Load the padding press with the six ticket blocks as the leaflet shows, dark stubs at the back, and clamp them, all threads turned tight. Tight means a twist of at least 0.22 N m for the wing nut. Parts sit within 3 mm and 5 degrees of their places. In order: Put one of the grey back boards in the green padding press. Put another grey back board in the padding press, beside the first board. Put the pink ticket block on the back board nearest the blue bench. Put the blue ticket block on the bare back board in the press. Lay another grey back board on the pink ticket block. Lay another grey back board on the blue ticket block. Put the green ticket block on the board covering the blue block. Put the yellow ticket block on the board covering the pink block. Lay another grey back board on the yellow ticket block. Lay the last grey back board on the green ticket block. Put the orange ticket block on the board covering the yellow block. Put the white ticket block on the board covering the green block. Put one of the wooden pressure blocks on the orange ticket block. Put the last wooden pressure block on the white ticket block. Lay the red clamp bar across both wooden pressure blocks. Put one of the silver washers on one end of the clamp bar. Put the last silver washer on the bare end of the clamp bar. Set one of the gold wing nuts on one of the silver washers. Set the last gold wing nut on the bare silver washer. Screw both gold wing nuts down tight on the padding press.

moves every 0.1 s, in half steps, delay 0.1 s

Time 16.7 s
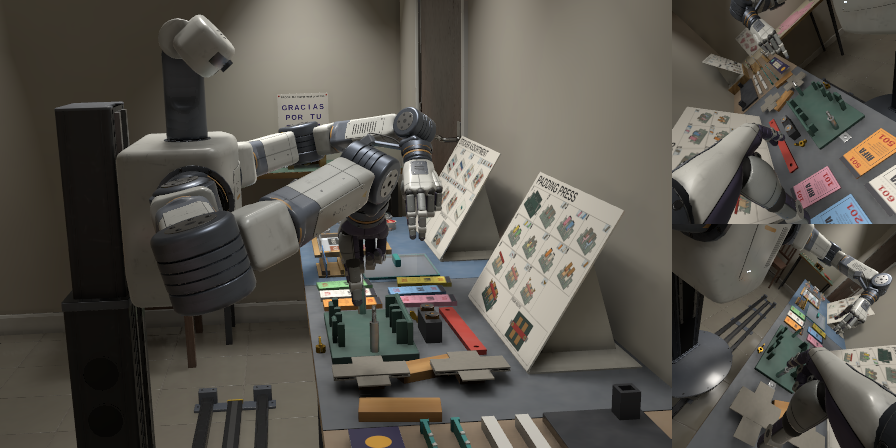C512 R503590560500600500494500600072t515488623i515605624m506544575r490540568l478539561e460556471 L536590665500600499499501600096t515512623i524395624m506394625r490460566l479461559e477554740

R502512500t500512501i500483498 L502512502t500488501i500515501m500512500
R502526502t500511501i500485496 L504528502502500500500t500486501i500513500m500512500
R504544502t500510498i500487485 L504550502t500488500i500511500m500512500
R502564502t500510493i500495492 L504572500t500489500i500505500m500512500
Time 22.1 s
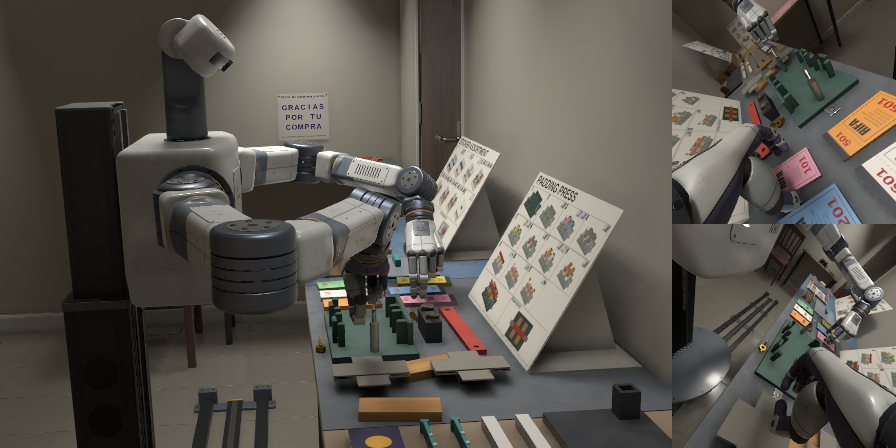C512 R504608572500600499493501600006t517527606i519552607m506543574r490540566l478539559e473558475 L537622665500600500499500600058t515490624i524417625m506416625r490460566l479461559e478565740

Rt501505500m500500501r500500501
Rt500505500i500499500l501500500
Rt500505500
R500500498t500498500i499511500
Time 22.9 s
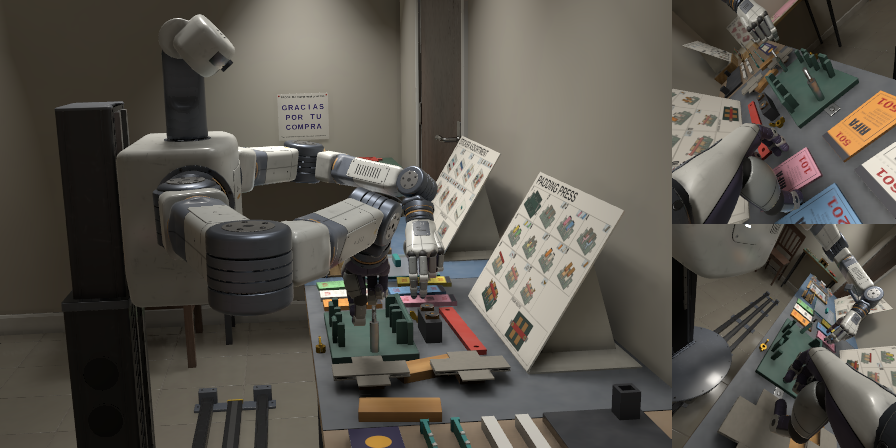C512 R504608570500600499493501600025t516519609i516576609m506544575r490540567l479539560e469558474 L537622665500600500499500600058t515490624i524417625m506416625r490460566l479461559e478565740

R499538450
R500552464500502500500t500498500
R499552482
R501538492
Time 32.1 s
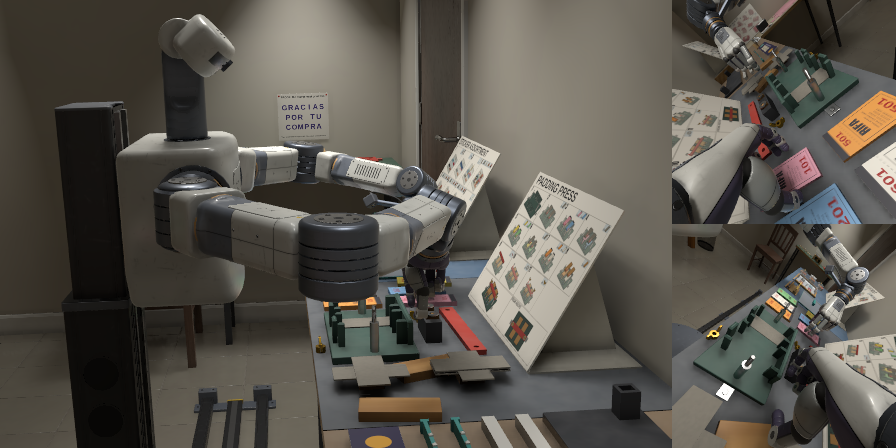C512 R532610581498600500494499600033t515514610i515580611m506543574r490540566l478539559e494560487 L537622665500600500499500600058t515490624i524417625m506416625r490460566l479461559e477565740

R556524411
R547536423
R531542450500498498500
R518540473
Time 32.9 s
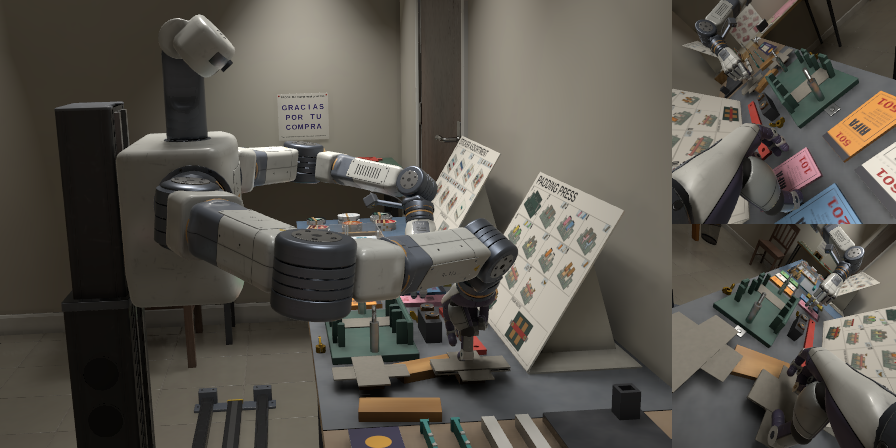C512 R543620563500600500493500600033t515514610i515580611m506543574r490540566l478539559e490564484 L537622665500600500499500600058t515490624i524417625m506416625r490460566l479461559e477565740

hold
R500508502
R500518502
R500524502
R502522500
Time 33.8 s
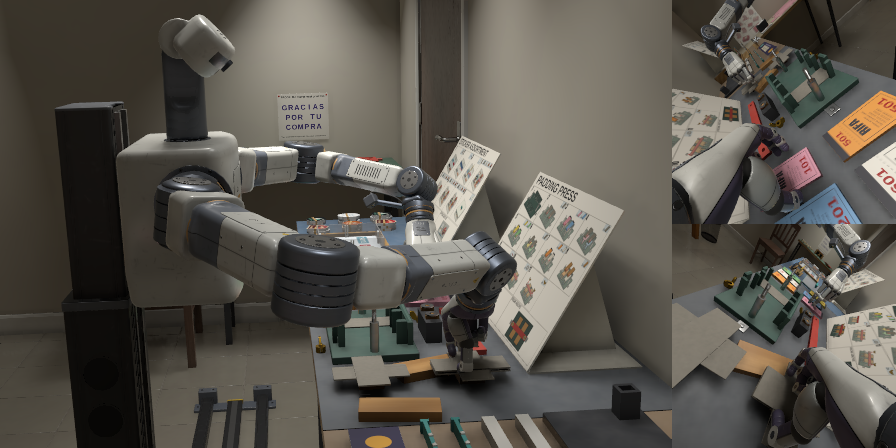C512 R543625564500600500493500600033t515514609i515580610m506543574r490540566l478539559e490565485 L537622665500600500499500600058t515490624i524417625m506416625r490460566l479461559e478565740

R500506500t501504497i501495497
R500510500
Rt501505498
Rt501505499i501495500
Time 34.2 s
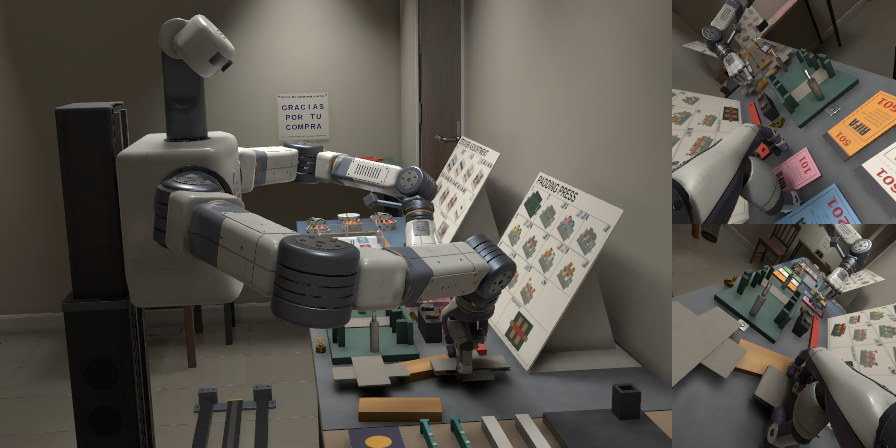C512 R543626564500600500493500600028t516517607i516576607m506543574r490540566l478539559e490566485 L537622665500600500499500600058t515490624i524417625m506416625r490460566l479461559e478565740

Rt500503500i500498500
R500502500t500505499i500496499m500500497r500500497l501501498
R500496500
R500488500m500500497r500500497l501500497
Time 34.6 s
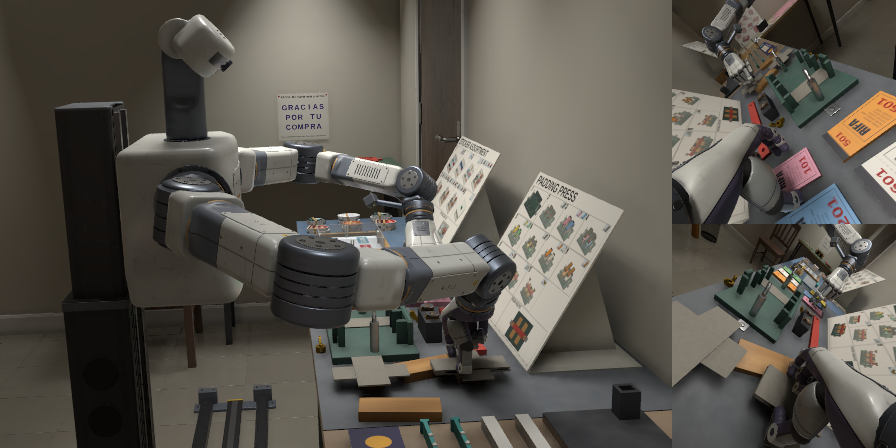C512 R543626564500600500493500600028t516518607i516577608m506543572r490540564l479540558e490566485 L537622665500600500499500600058t515490624i524417625m506416625r490460566l479461559e478565740

R500470502m500500497r500500497l500500498
R498452504e500476498
R487430513i501495499m500500497r500500497l500500498
R474416526
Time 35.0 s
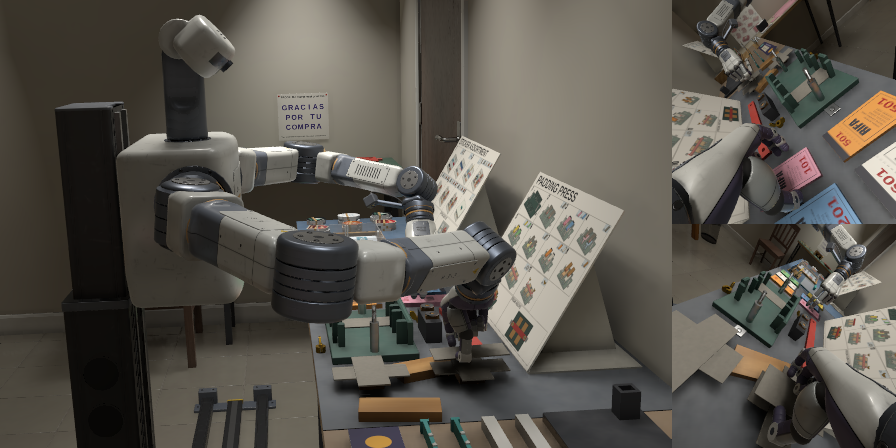C512 R543618564500600500493500600028t516518607i516577608m506543569r490540561l479540555e490562484 L537622665500600500499500600058t515490624i524417625m506416625r490460566l479461559e477565740

R453418549m500500497r500501497l500501498
R438432566
R425458579
R420476585m500501498r499501499l500501498
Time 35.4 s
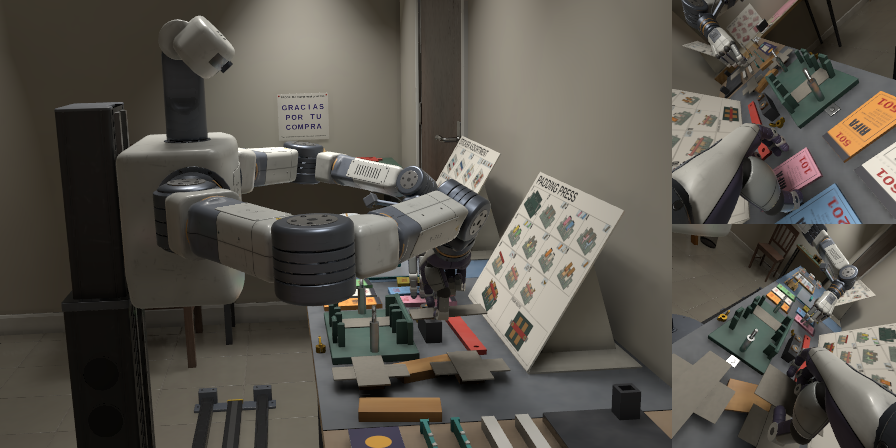C512 R532605575500600500493500600027t516518607i516577608m506543566r490541558l478541553e491558485 L537622665500600500499500600058t515490624i524417625m506416625r490460566l479461559e477565740

R416488587e529486522
R416494587e538482532
R416500587e544480539
R418508587e551486547
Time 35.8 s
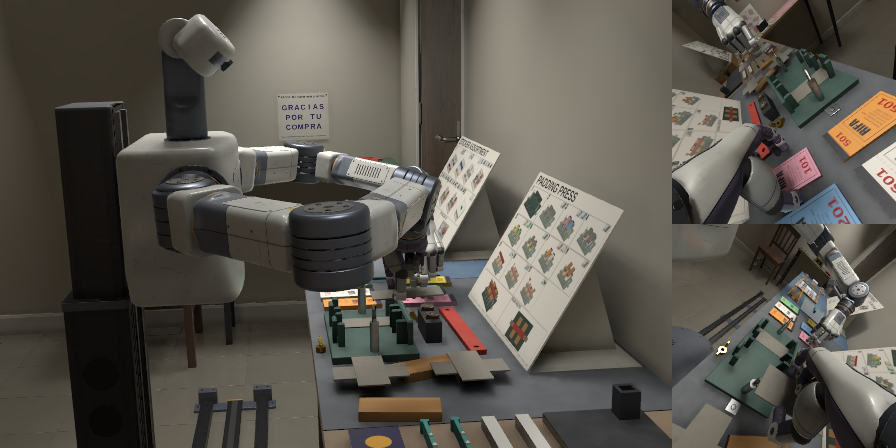C512 R516603592500600500493500600028t516518607i516577608m506544564r490541558l478541552e498555490 L537622665500600500499500600058t515490624i524417625m506416625r490460566l479461559e478565740

R433530572
R448548555
R470558528
R485548511
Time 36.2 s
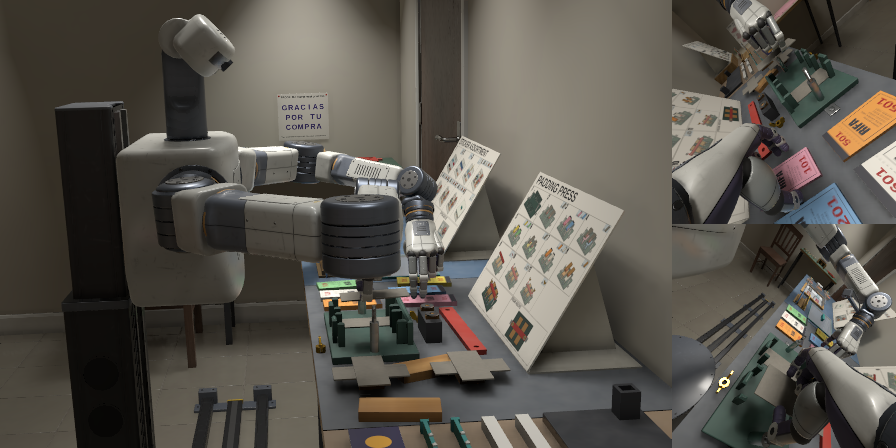C512 R506611603500600500493500600028t516518607i516577608m506544564r490541558l478541552e505557498 L537622665500600500499500600058t515490624i524417625m506416625r490460566l479461559e478565740

R498530502
R500516500
hold
hold
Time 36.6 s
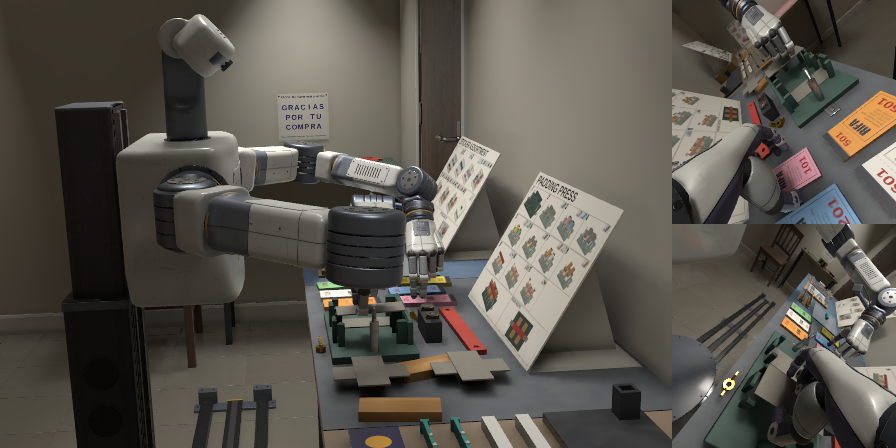C512 R506615603500600500493500600028t516518607i516577608m506544564r490541558l478541552e505559498 L537622665500600500499500600058t515490624i524417625m506416625r490460566l479461559e478565740

hold
R500506500499500510500 L500510498
R500512500499498518500 L500520498
R500516500499498518500 L500526498
R502516500 L500524500
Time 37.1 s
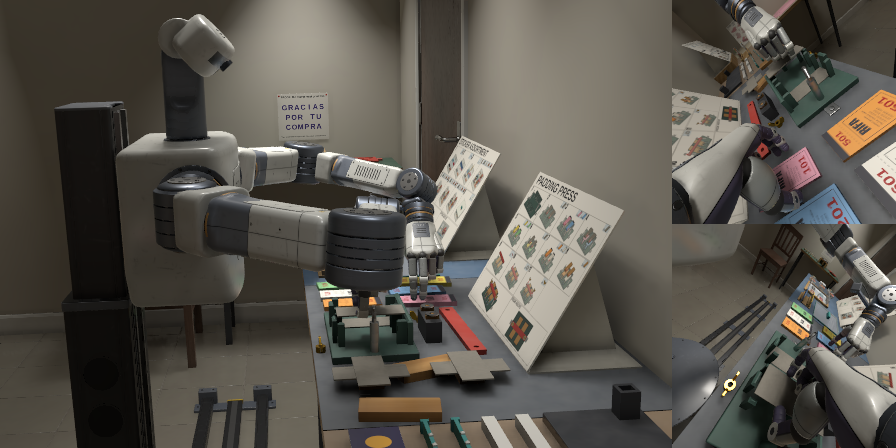C512 R505616603493600500492500600028t516518607i516577608m506544564r490541558l478541552e506561498 L537624665500600500499500600058t515490624i524417625m506416625r490460566l479461559e478566740

R500518500 L500518500
R502520500500500498500 L500510500
R502522500500500496500 L500506500
R502526500500500494500
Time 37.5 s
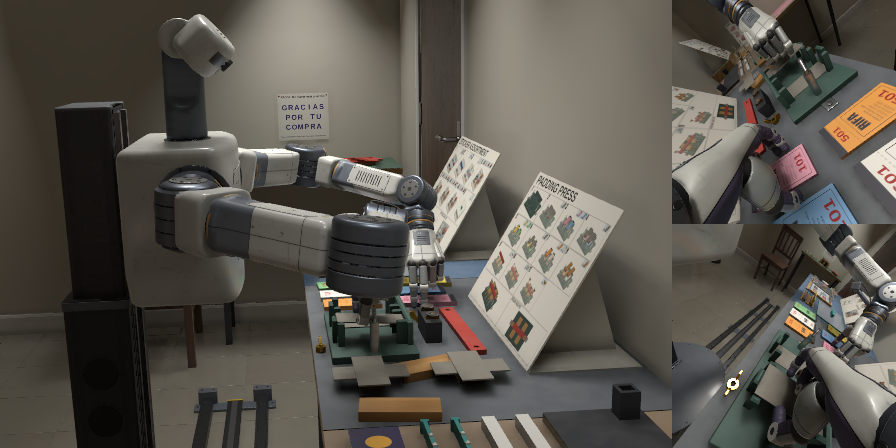C512 R506620603491600500492500600028t516518607i516577608m506544564r490541558l478541552e506563499 L537627665500600500499500600058t515490624i524417625m506416625r490460566l479461559e478567740

R498532500500500494500
R498534500500500494500
R500528500e500508498
R500522500500500496500e500504498
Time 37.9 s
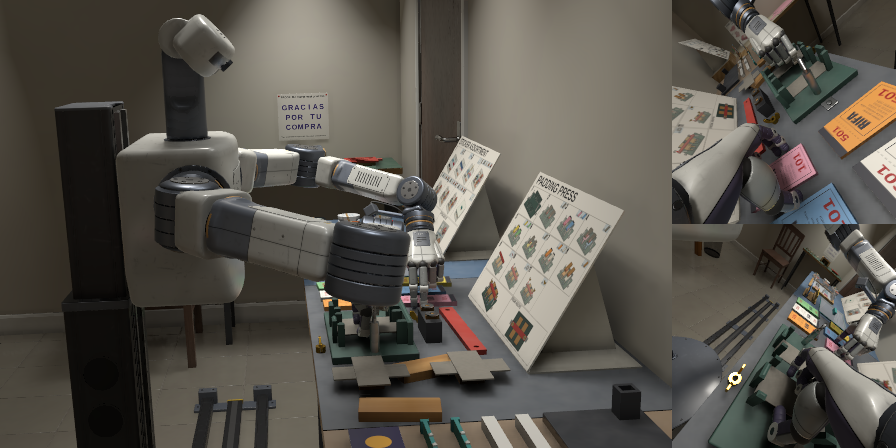C512 R506625603495600500492500600028t516518607i516577608m506544564r490541558l478541552e506565499 L537627665500600500499500600058t515490624i524417625m506417625r490460566l479461559e478567740

R500514500e500502500 Lm501500500
R498510500
L500500500
hold
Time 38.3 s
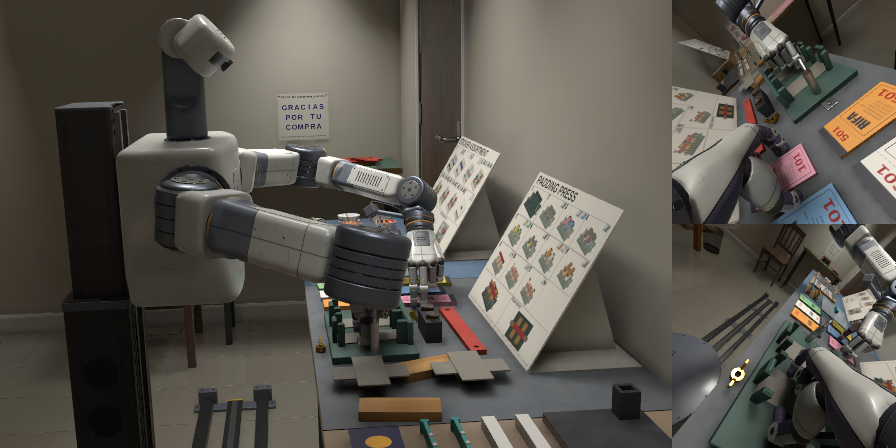C512 R506628603496600500492500600028t516518607i516577608m506544564r490541558l478541552e506566499 L537627665500600500499500600058t515490624i524417625m507417625r490460566l479461559e478567740

Lm499500500
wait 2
Rt500502499i500497499 Lt500495500i500505500m500505500
Rt500499500i500499500
Rt500498500i500502501 Lt500495500i500505500m500505500
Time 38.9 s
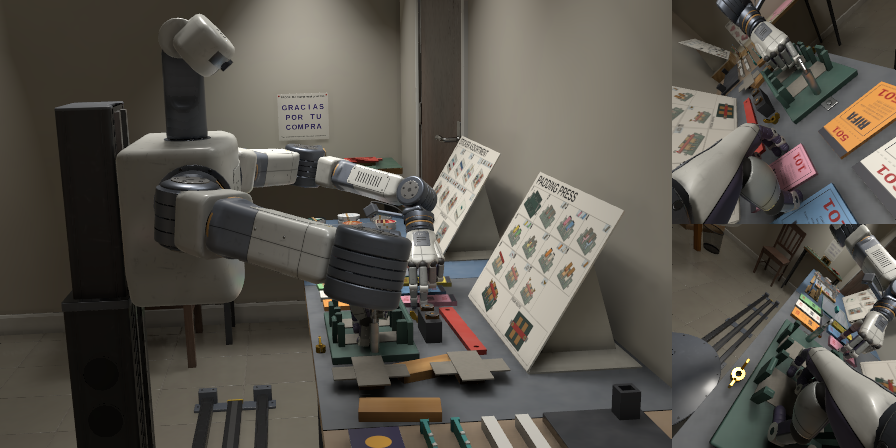C512 R506628603496600500492500600028t516518607i516577608m506544564r490541558l478541552e506566499 L537627665500600500499500600053t515488624i524419625m506419625r490460566l479461559e478567740

Rt499496502i499504503 Lt500496500i500505500m500505500
Rt499496503m500500502r500500501l500499501 Lt500496500i500505500m500505500
Ri499502502m500499504r500499503l501498502 Lt499500500i500501500m500501500
Lt500493499i500502499m500502499r500500499
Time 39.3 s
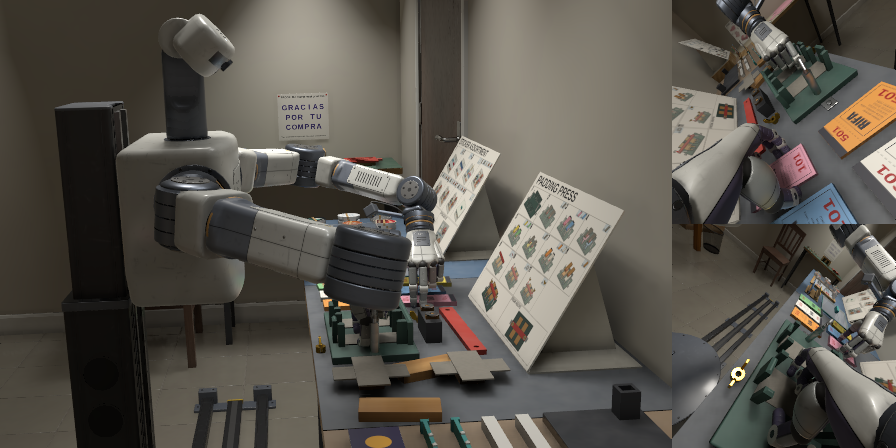C512 R506628603496600500492500600033t515514609i516579610m506544565r490541558l478541552e506566499 L537627665500600500499500600047t515486625i524424626m506424626r490460566l479461559e478567740

Ri500501501l500500502 Lt501486498i499504499m500504498r500500497l500500498
Ri500502501r500500501 Lt502483497i499507499m500507498l501500497
Lr500500497
R500496498t500498501 L500496500t501484498i499509499m500509498r500500497l501499497
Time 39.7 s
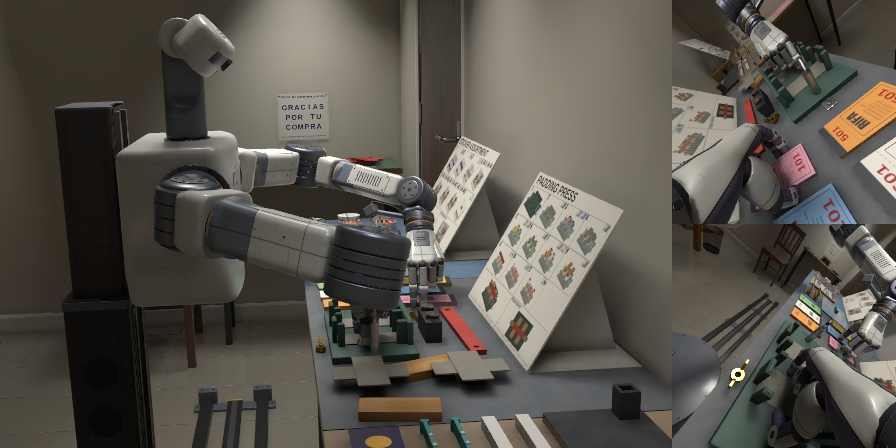C512 R506628603496600500492500600033t515514609i516580610m506543568r490541561l478540555e506566499 L537627665500600500499500600045t515483624i524423625m506423625r490460563l479461557e478567740

R500480498 L500490500
R500454500 L500476500r500500497l500500498
R500424500i500500499m500500501r500500501l501500501 L500462500r500499497l500500498
R501406490t500500499i500499499 L494440494500498498500
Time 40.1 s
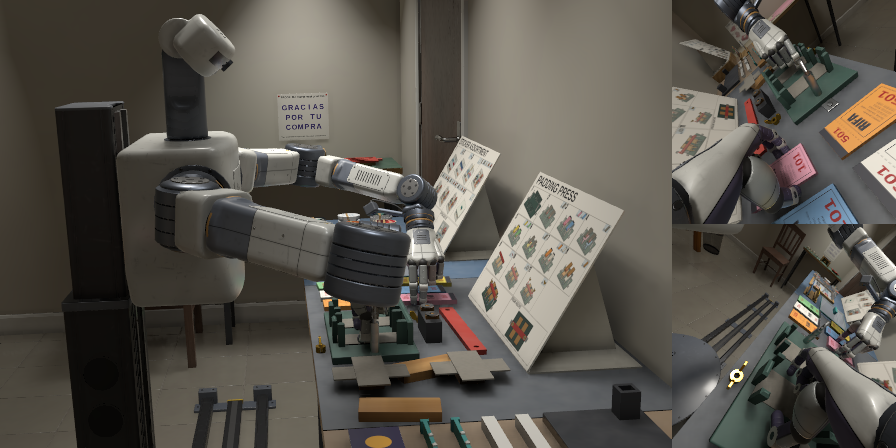C512 R506623603496600500492500600035t515513610i515581611m506543568r490541561l478540555e506562498 L537625665500600500499500600045t515484624i523424625m506424625r490460560l479461555e478566740

R502400470e472448468 L487420485r500499498l500499498e496464506
R503420450500492500500t500501499m500500502r500500502l500500501 L474410468
R502452438500480500500m500500503l500499502 L457412449500498500500m500507498r500499498l500499498
R504484436500468500500m500500504r500500502l501499503 L444426432
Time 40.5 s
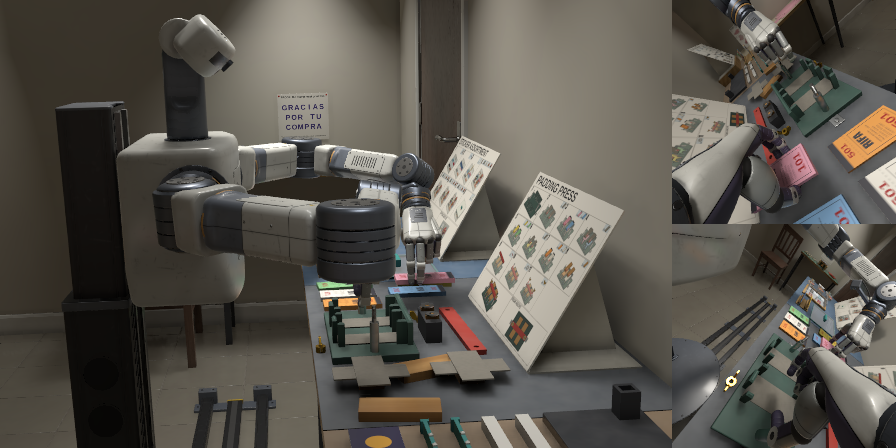C512 R506606597497600500489500599034t515513609i515581610m506543570r490541563l478540556e499555491 L534610661501600500498500600045t515484624i523424625m506424625r490459558l478460552e477560741

R506498440500460500500r500500502 L435444422500496500500
R506502442500458500500m500500502r500500502 L429462415r500499499l500499499
R504502442500456500500l500500501 L424476411
R504502444500456500500 L424488409498498500500e533480478
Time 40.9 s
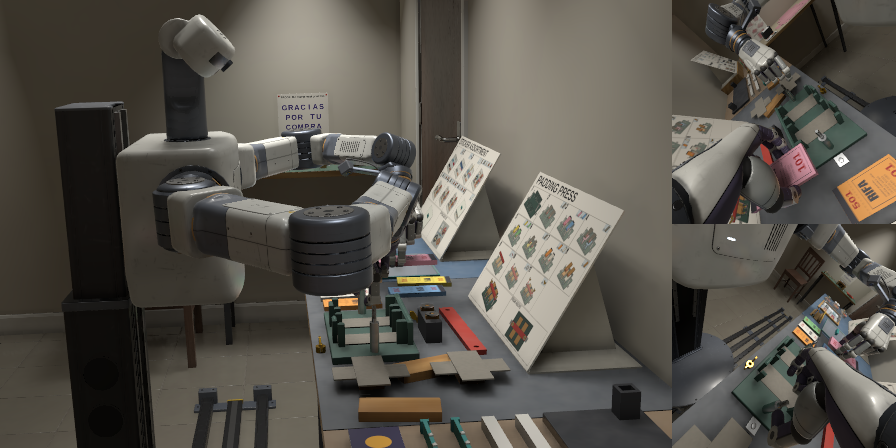C512 R507605586497600500465499594033t515514609i515581610m506543574r490541565l479539559e493558486 L522600647501600501496499600045t515484624i523424625m506424625r490458556l478459551e480556739

R503500450500456500500 L422502407
R503502454500456500500 L431520417500496500500
R503504456500456500500 L440542432500498500500
R505504458500458500500 L461550455
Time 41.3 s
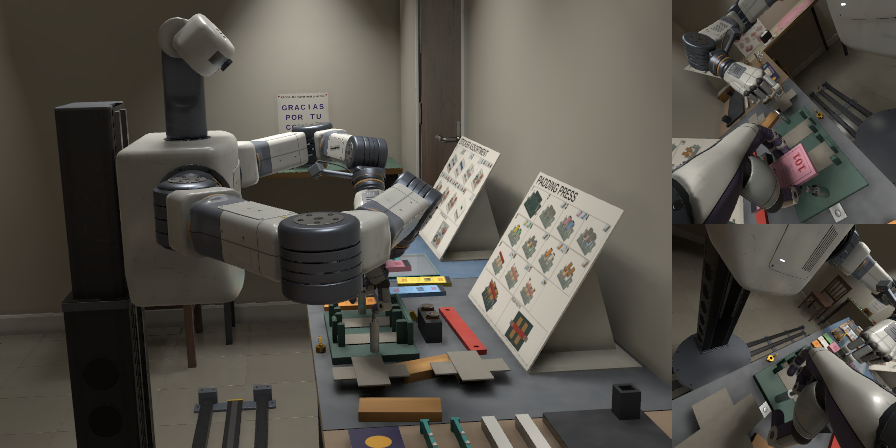C512 R507605576498600500440499580033t515514609i515581610m506543574r490541566l479539559e492559485 L508602630502600501494499600045t515484624i523424625m506424625r490458556l478458551e489554733

R503506460500458500500e506498504 L477548477498498500500
R503508460500458498500 L491536491
R503510460498456498500 L496522498
R503514460498456498500 L500510500
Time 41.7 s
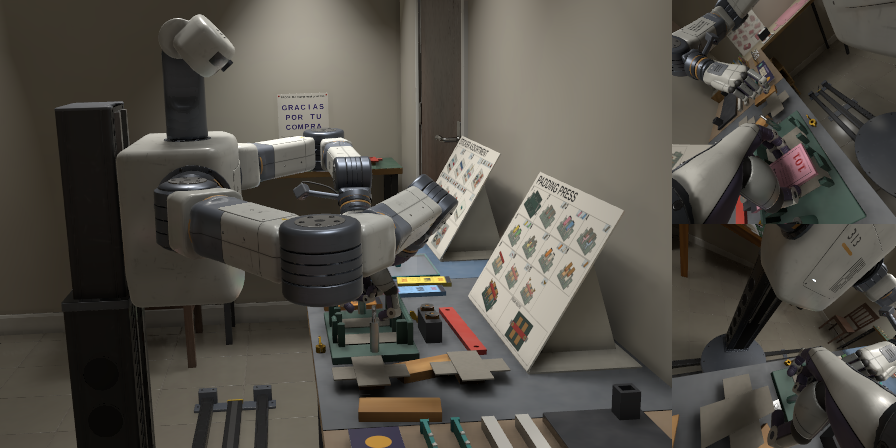C512 R508606568499600500420499560033t515514609i515581610m506543574r490541566l479539559e492559486 L504610626502600500493500600045t515484624i523424625m506424625r490458556l478458551e491558731

R502518462500456500500
R502522464500458500500
R502524468500456500500 L500500500
R502530472498456500500
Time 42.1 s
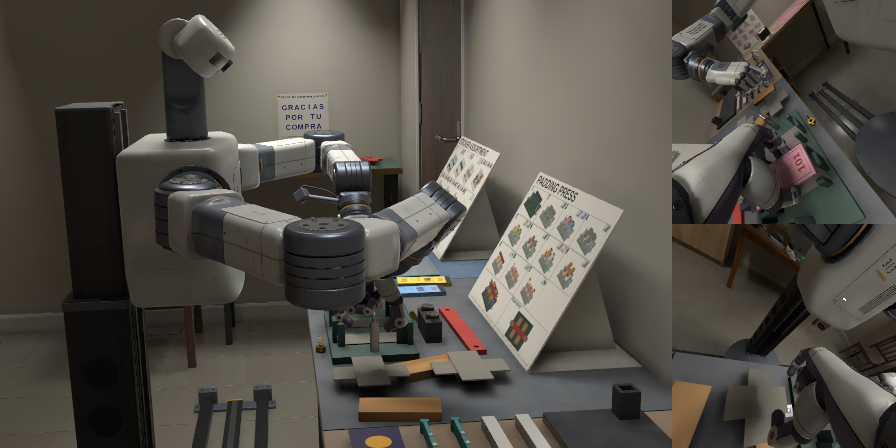C512 R508610561499600500407499536033t515514609i515581610m506543574r490541566l479539559e493561487 L504611626502600500493500600045t515484624i523424625m506424625r490458556l478458551e491558731

R502534476500456500500e517506515
R501536482500460500500
R501534488500462498500
R500532494500468498500
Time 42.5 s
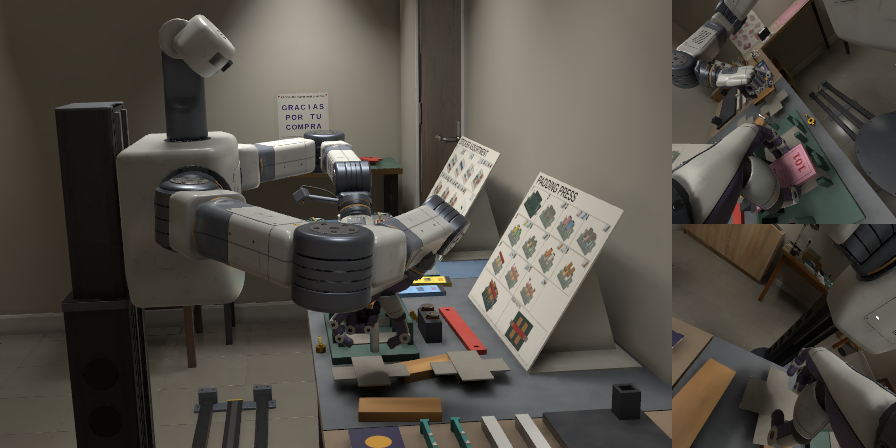C512 R509616557499600500400499509033t515514609i515581610m506543574r490541566l479539559e496563489 L504611626502600500493500600045t515484624i523424625m506424625r490458556l478458551e491558731

R500524498500476498500
R500516500500486500500
R500510500
R500506500
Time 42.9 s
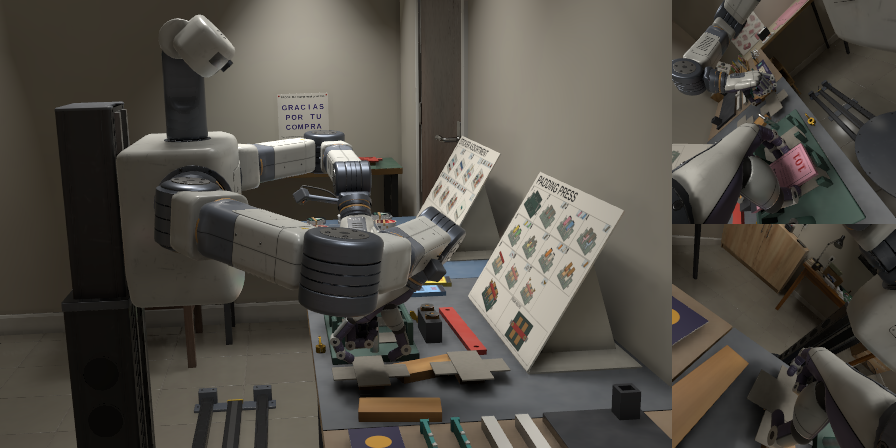C512 R509620556500600500400500494033t515514609i515581610m506543574r490541566l479539559e498565491 L504611626502600500493500600045t515484624i523424625m506424625r490458556l478458551e491558731

hold
hold
hold
L500502500502500506500
L500506500501502512500e504498494
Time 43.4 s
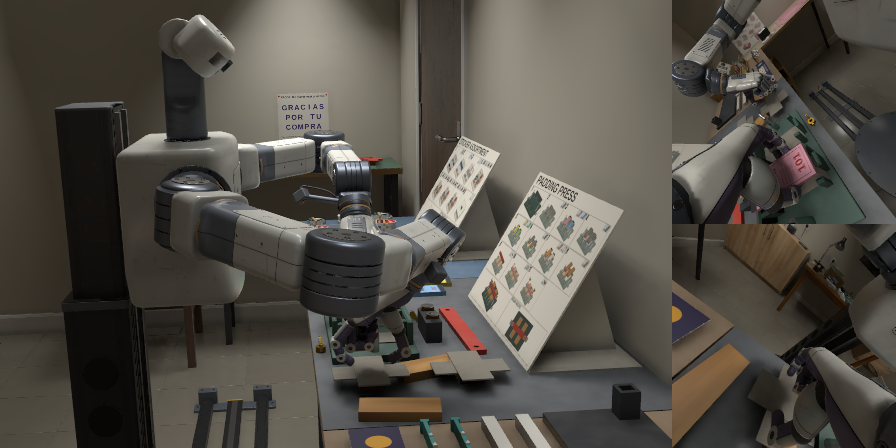C512 R509621556500600500400500494033t515514609i515581610m506543574r490541566l479539559e498565491 L504611626502600500493500600045t515484624i523424625m506424625r490458556l478458551e491558731

L500510500
L500514500500500506500
L500516500
L502520500500500498500
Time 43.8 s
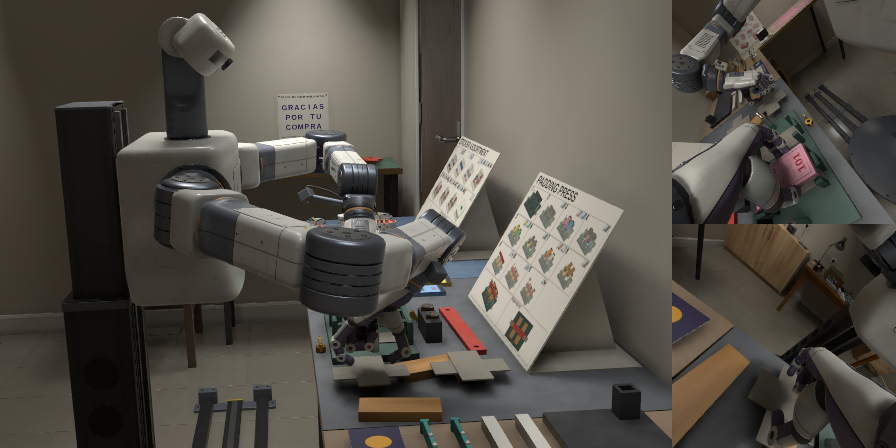C512 R509621556500600500400500494033t515514609i515581610m506543574r490541566l479539559e498564491 L503613626496600501494499600045t515484624i523424625m506424625r490458556l478458551e492559730

L502524500500500496500
L500528500500500494500
L498530500500500494500
L498532500500500494500
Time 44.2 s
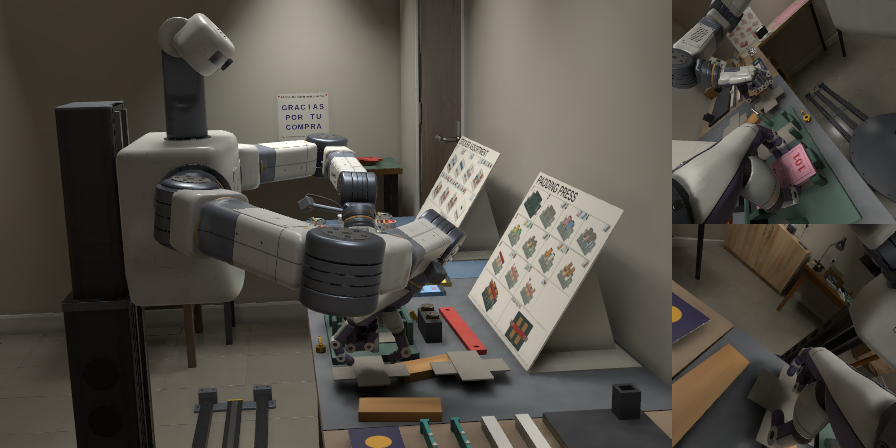C512 R509621556500600500400500494033t515514609i515581610m506543574r490541566l479539559e498564491 L504617626498600501494499600045t515484624i523424625m506424625r490458556l478458551e492561730

L498528500500500496500
L498522500500500496500
L500514500
L500508500
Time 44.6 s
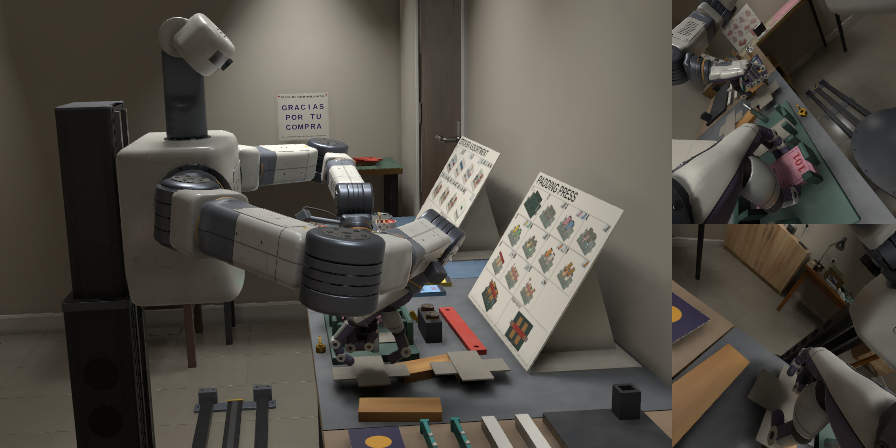C512 R509621556500600500400500494033t515514609i515581610m506543574r490541566l479539559e498564491 L504622626501600501494499600045t515484624i523424625m506424625r490458556l478458551e492564730

L500504500t500483497i500508499m499507499r499499500
hold
hold
hold
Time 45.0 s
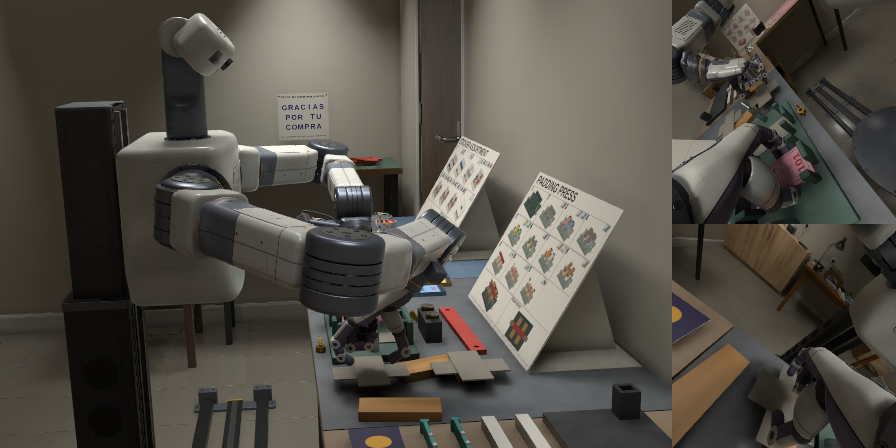C512 R509621556500600500400500494033t515514609i515581610m506543574r490541566l479539559e498564491 L504623625502600501494499600046t515485624i524423626m506423625r489457556l478458551e492564730

Lt500492499i500504500m500504499
Lt501500500i499500500m501500500
Lt500502500i500498500m500498500
Lt500504500i500496500m500496500
Lt500506500i500494500m500494500r500501502l500501501
Lt500505500r500500504l501502505
Lt500502500r500501504l501501504
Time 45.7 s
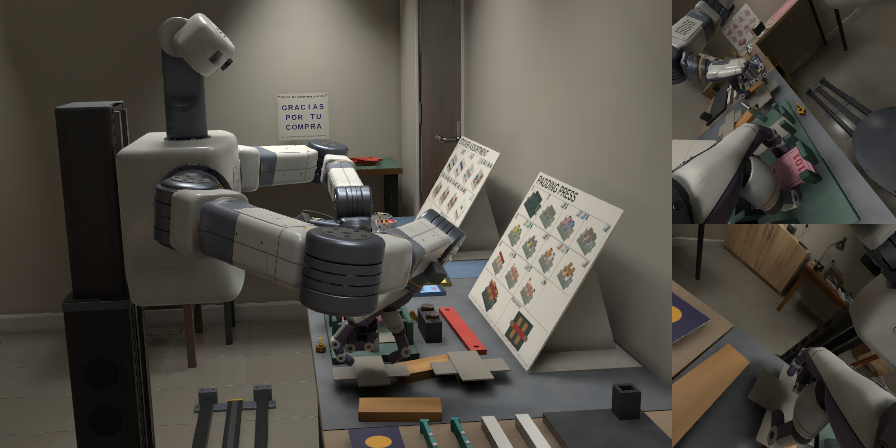C512 R509621556500600500400500494033t515514609i515581610m506543574r490541566l479539559e498564491 L504623625502600501494499600057t515490624i524418626m506417626r490458558l478459552e492564730

Lr500502506l501502504
L500492500r500502505l501501504
L500478500r500501504l500501504
L500456500e500470504
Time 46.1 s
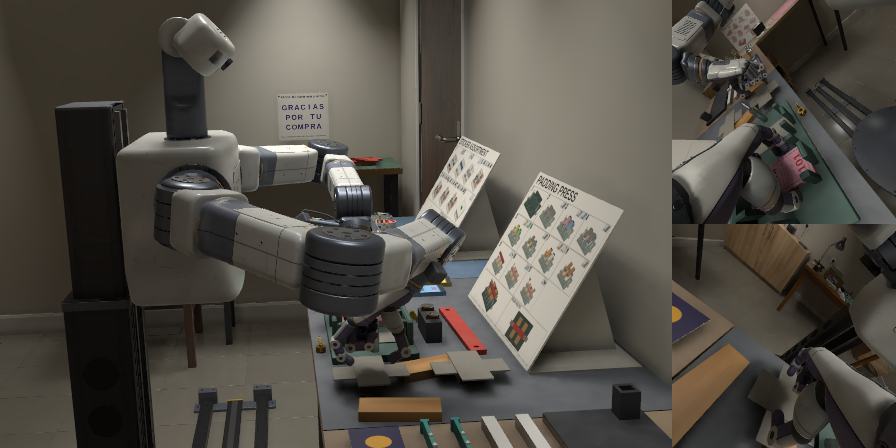C512 R509621556500600500400500494033t515514609i515581610m506543574r490541566l479539559e498564491 L504622626502600501494499600058t515490624i524417625m506417626r490460564l479461558e491564730

L500430500r500500502l500500502
L505410510
L514402529
L528414556
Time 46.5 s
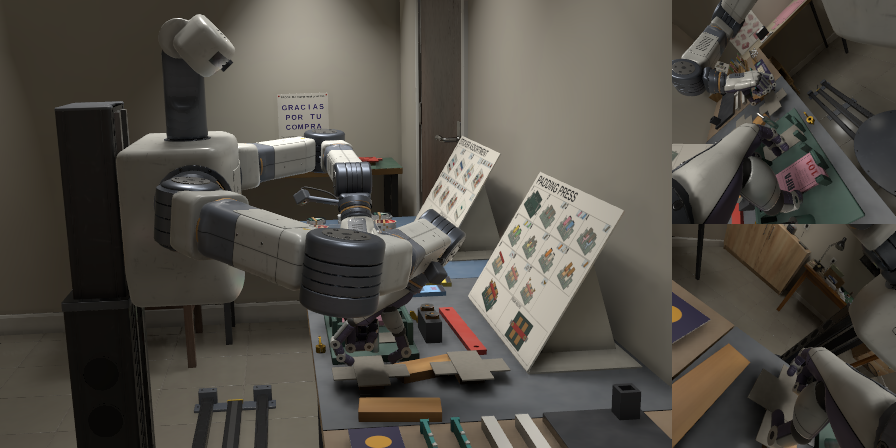C512 R509621556500600500400500494033t515514609i515581610m506543574r490541566l479539559e498565491 L505607627502600501494499600058t515490624i524417625m506416626r490460566l478461560e489555732

L541440583
L550468599500500502500
L553488608
L553502606500500502500e433508538
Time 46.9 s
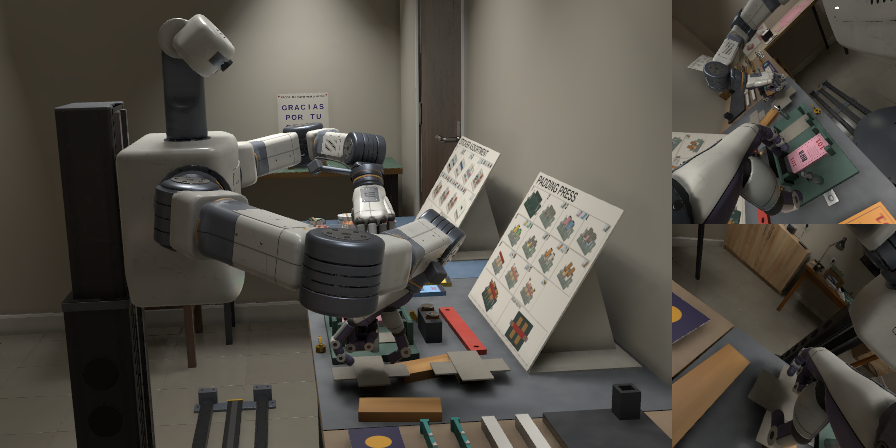C512 R509621556500600500400500494033t515514609i515581610m506543574r490541566l479539559e498565491 L513598644501600500494500600058t515490624i524417625m506416626r490460566l478461560e476555741

L555510608
L555518608
L553524606
L550538599
